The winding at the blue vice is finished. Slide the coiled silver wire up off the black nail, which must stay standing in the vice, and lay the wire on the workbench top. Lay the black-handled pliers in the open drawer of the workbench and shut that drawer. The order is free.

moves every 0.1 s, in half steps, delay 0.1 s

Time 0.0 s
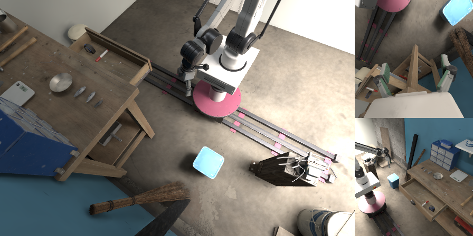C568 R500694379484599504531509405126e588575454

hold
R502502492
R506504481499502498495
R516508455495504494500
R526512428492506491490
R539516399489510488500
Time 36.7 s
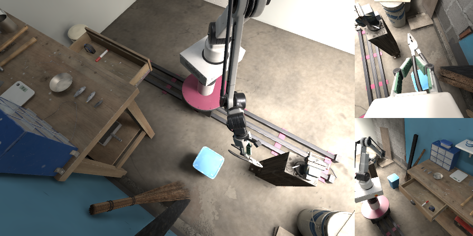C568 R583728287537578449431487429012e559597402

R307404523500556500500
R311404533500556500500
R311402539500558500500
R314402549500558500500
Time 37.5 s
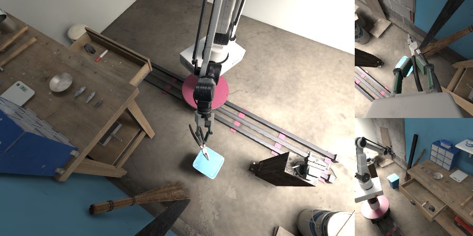C568 R521696301500578437402488485012e548580436

R331402589500560500500
R331408596499562502500
R330418599499564502500
R328432601499566502500
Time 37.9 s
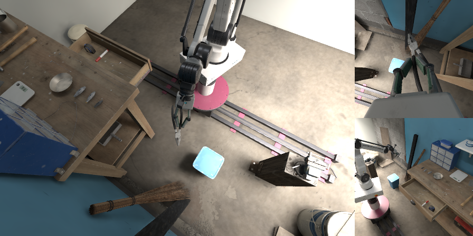C568 R493680316480578441402489519012e550576453

R327444605499566502500
R324460608499568502500
R322472612499570502500
R321484615501570502500
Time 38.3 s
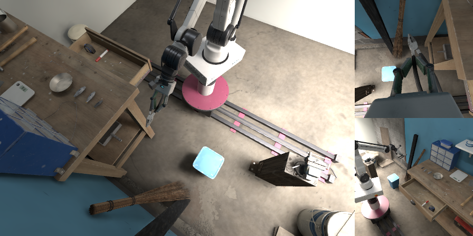C568 R464672333460578452416489553012e552575461

R323492622502572501500
R327496630502572501500
R333498638502572501500
R341498648501572502500
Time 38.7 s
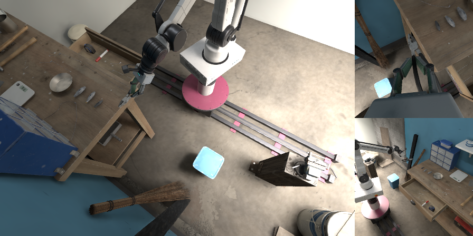C568 R435670354445578472444489582012e549576459

R349498655501570502500
R359498664501570502500
R367498671502570501500
R378498678502570501500
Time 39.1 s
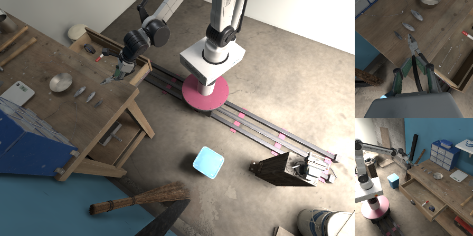C568 R411670379438578496480489597012e542577456

R387498683502570501500
R397498688502568501500
R408498689502566501500
R421498679502562501500
